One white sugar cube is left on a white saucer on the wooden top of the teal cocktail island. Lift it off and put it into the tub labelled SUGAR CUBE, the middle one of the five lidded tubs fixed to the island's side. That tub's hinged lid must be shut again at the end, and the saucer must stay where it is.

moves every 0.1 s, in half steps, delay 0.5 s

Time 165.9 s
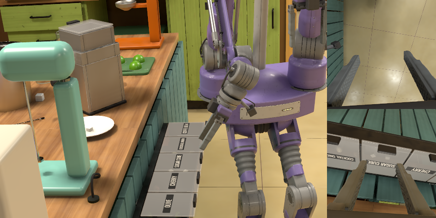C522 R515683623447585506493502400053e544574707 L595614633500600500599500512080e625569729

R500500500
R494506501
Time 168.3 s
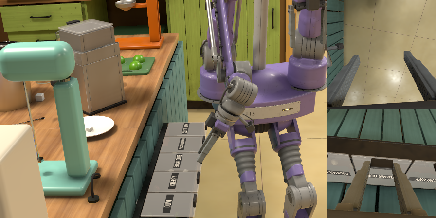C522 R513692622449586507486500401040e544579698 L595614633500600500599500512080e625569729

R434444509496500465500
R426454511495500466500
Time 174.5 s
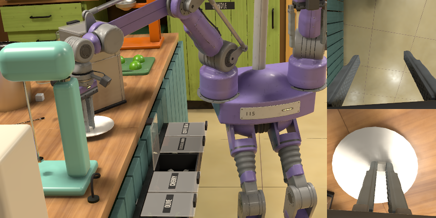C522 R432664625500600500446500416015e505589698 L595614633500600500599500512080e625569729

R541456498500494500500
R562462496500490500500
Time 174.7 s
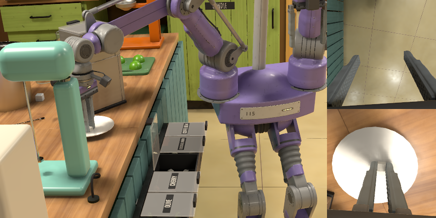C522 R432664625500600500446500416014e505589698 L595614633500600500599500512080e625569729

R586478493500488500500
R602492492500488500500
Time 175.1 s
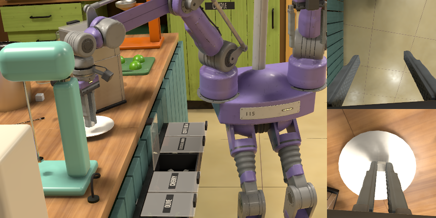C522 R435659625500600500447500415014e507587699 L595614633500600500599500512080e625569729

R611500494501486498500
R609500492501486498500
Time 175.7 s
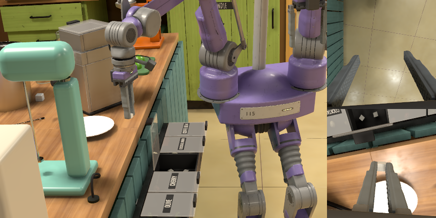C522 R466655623500600500460500408014e523576707 L595614633500600500599500512080e625569729

R532578496500488500500
R511598498500488500500
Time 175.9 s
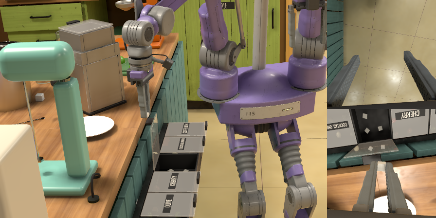C522 R478655622500600500465500406014e528573710 L595614633500600500599500512080e625569729

R503608500500490500500
R500610500500490500500
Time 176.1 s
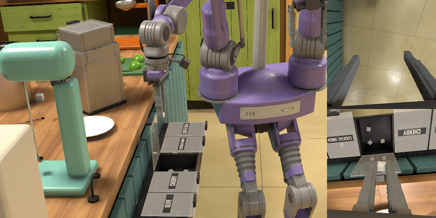C522 R489656622500600500469500405014e532571713 L595613633500600500599500512080e625569729

R500606500500490500500
R500598500501490498500
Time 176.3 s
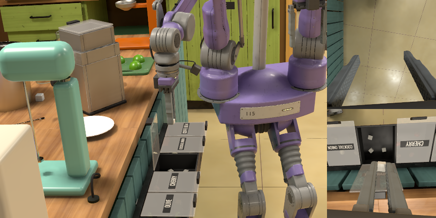C522 R495663621500600500474500404014e534571713 L595614633500600500599500512080e625569729

R500576500
R498552499500496500500
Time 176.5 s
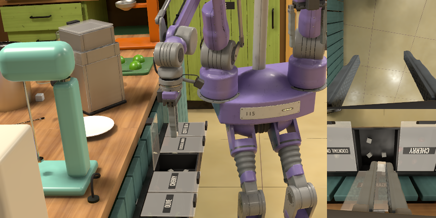C522 R495675621500600500478500402014e533573710 L595614633500600500599500512080e625569729

R500526500
R500508500
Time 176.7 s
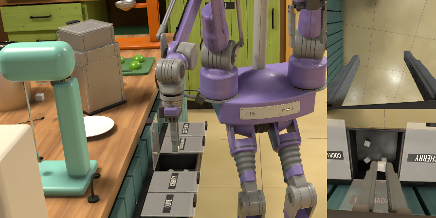C522 R495687621500600500482500402014e531575706 L595614633500600500599500512080e625569729

hold
hold
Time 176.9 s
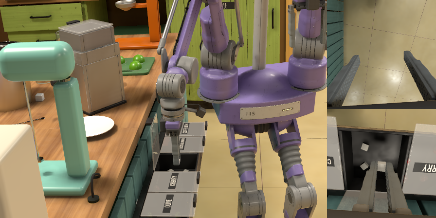C522 R495697621500600500485500401014e529579700 L595614633500600500599500512080e625569729

R500514500
R500528500
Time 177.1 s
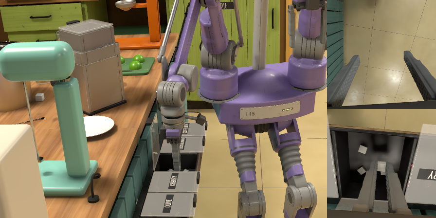C522 R495702621500600500486500401014e528581697 L595614633500600500599500512080e625569729

R501532498
R501530498
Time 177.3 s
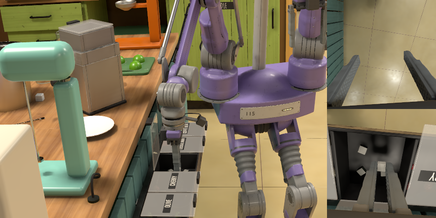C522 R495702621500600500486500401014e528581697 L595613633500600500599500512080e625569729

R500520500
R500510500500500500510
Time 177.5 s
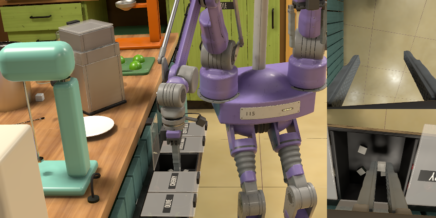C522 R495702621500600500486500401014e528581697 L595614633500600500599500512080e625569729

R500502500500500500509
hold
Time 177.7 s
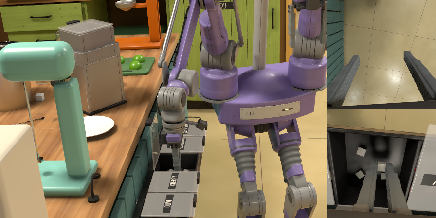C522 R495706621500600500486500401014e527583695 L595614633500600500599500512080e625569729

hold
hold
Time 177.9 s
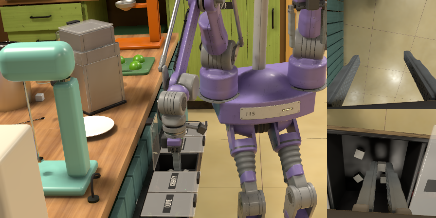C522 R495709621500600500486500401014e527584693 L595614633500600500599500512080e625569729

hold
hold
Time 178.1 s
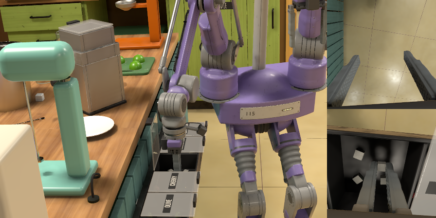C522 R495709621500600500486500401020e526585693 L595614633500600500599500512080e625569729

hold
R500482500
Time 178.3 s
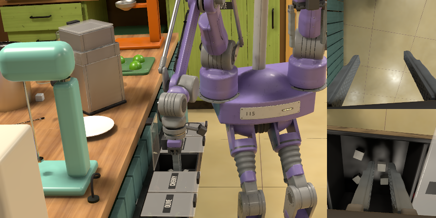C522 R495709621500600500486500401023e526585693 L595614633500600500599500512080e625569729

R500462500
R499436502
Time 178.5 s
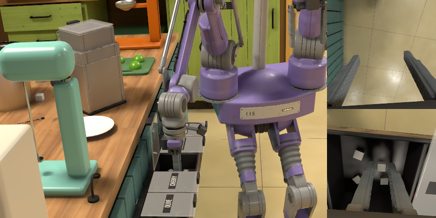C522 R495709621500600500486500401023e526585693 L595614633500600500599500512080e625569729

R498418503500500500508
R496408505500500497500
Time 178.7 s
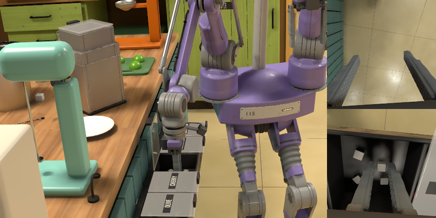C522 R495709621500600500486500401023e526585693 L595614633500600500599500512080e625569729

R495404506498500496517
R493400507499500494500
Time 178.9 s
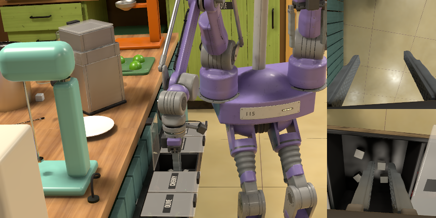C522 R495707621500600500486500401023e527584693 L595614633500600500599500512080e625569729

R493400507499500494509
R493402507499500494500
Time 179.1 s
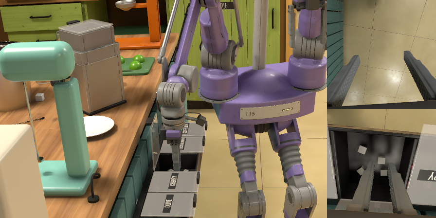C522 R495699621500600500486500401023e528581697 L595614633500600500599500512080e625569729

R487408508499500494505
R476424510499500492500
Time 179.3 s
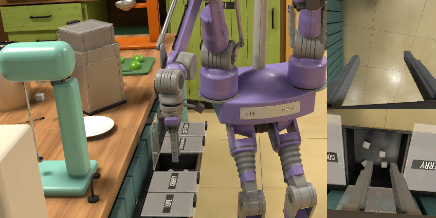C522 R495689621501600500486500401037e530578702 L595614633500600500599500512080e625569729

R460442511498500486500
R442466512498500479500
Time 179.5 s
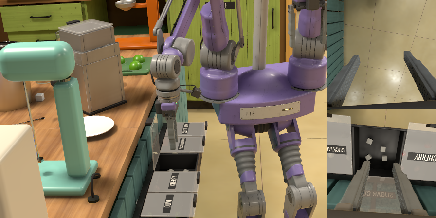C522 R494678622503600500486500401047e531574707 L595614633500600500599500512080e625569729

R428486515497500473500
R437504512496500478500
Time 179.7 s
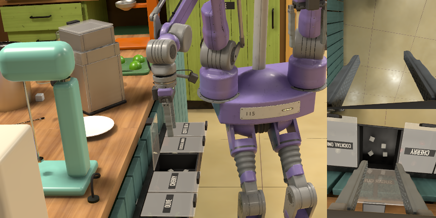C522 R493667623505600499486500401054e532572711 L595614633500600500599500512080e625569729

R459514510496500485500
R482526504499500492500
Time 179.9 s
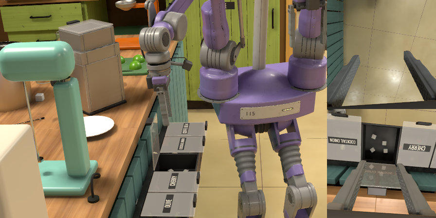C522 R490659624509600499486500401055e533571714 L595614633500600500599500512080e625569729

R497534500
R503526500
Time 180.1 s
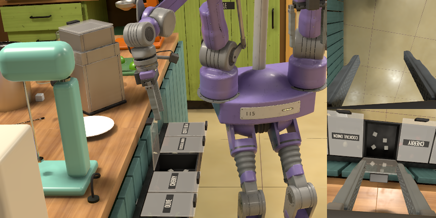C522 R483656626518598498486500401055e530572713 L595614633500600500599500512080e625569729

R503514500
R502506501
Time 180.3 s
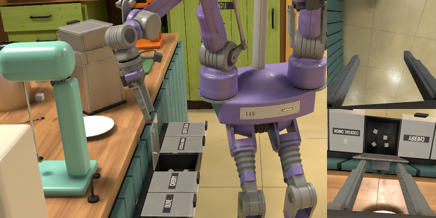C522 R477657627525597496486500401055e525574710 L595614633500600500599500512080e625569729

hold
R500500500
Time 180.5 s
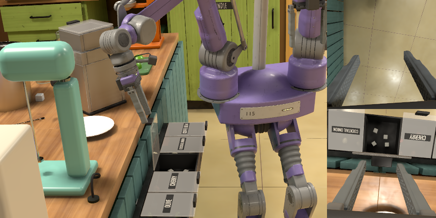C522 R475660627528596496486499401055e522575709 L595613633500600500599500512080e625569729

R500500500500500500477
hold
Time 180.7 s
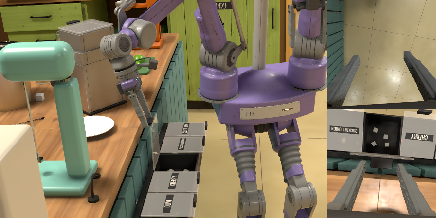C522 R476663627528596496486500401055e522576708 L595614633500600500599500512080e625569729

hold
hold
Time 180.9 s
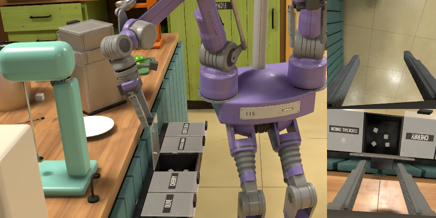C522 R476663627528596496486500401055e522576708 L595614633500600500599500512080e625569729

R500500500
hold
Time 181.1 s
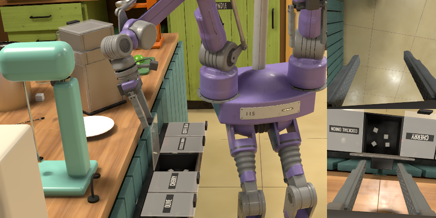C522 R476663627528596496486500401055e522576708 L595614633500600500599500512080e625569729

hold
R514500498503500507490
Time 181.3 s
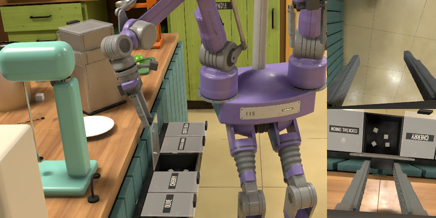C522 R476663627528596496486500401040e522576708 L595614633500600500599500512080e625569729

R530500497502500514500
R555504493505500524500
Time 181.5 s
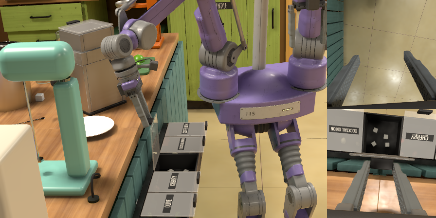C522 R476663627528596496486500401039e522576708 L595614633500600500599500512080e625569729

R573510491505500531500
R581522490504500535500
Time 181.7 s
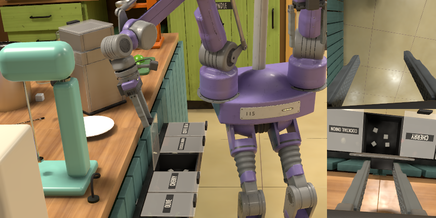C522 R476663627528596496486500401039e522576708 L595614633500600500599500512080e625569729

R579532490507500535500
R573544491507500535500
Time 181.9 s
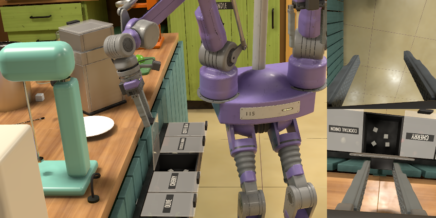C522 R477663627523597496486500401039e523575708 L595613633500600500599500512080e625569729

R567552492504500535500
R559562493504500535500
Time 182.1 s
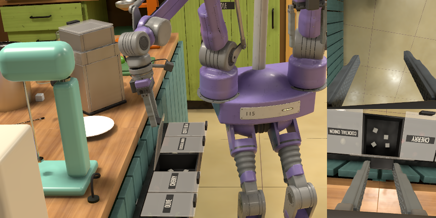C522 R484663626513599498486500401040e528573711 L595613633500600500599500512080e625569729

R551568495505500534500
R538568495504500532500
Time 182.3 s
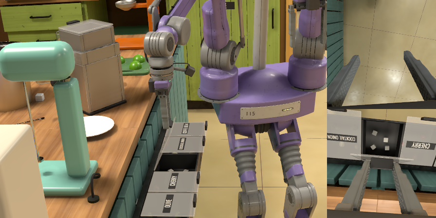C522 R492665625498600500487500401040e533571714 L595614633500600500599500512080e625569729

R530566497503500530500
R518558498504500522500
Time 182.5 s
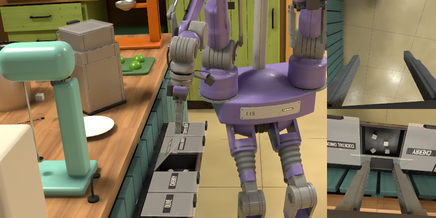C522 R500670624484599502486500401040e537570715 L595614633500600500599500512080e625569729

R511548498501500516500
R506534499500500510500
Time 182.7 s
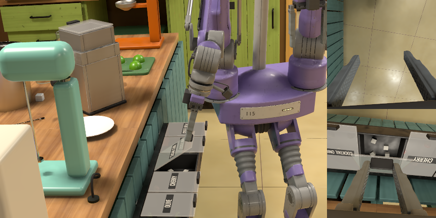C522 R506677623469595504486500401040e539571712 L595614633500600500599500512080e625569729

R504524501500500507500
R503518500
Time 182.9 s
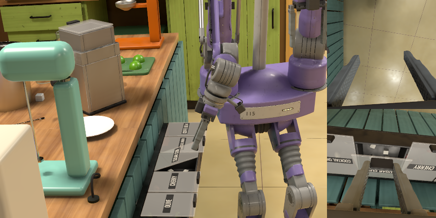C522 R510684622457590506487500401040e541574707 L595614633500600500599500512080e625569729

R503514500500500500515
R502508501499500494500
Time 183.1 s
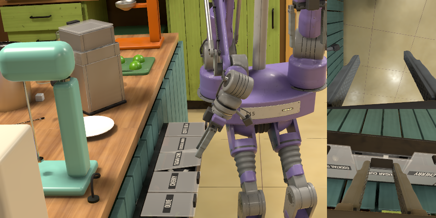C522 R512689622449586507487500401040e543577701 L595614633500600500599500512080e625569729

R502506501
hold
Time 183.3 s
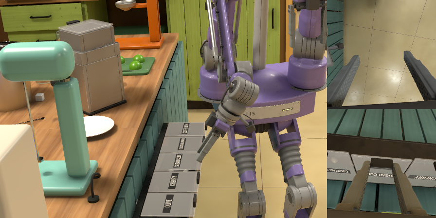C522 R512692622445583507487500401040e544579698 L595613633500600500599500512080e625569729

hold
hold
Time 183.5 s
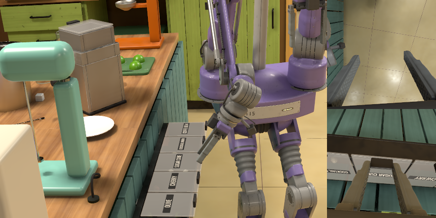C522 R512693622443582508487500401039e544580697 L595614633500600500599500512080e625569729

hold
hold
